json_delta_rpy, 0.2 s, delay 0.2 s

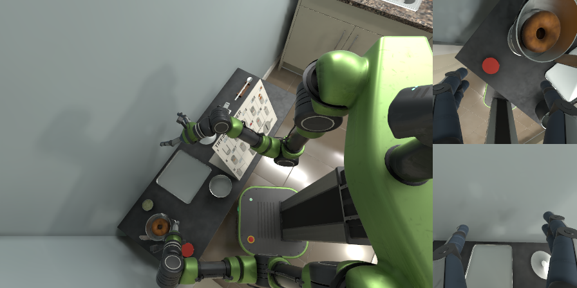R 556 -275 1101, 77 -35 -53, -42 -91 0, 126, tips 0 -73 145, 12 72 147, -12 72 147. L 514 153 938, 7 -4 -100, 17 -98 5, 124, tips 0 72 146, 12 -70 147, -12 -70 147. Base. Camera 316 123 1937, 6 -38 -92, -100 -5 -4

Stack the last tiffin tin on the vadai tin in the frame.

{"left": {"position": {"x": -13.9, "y": -19.7, "z": -3.2}, "rotation": {"roll": -2.3, "pitch": -4.6, "yaw": -5.7}, "grip": 0.98}}
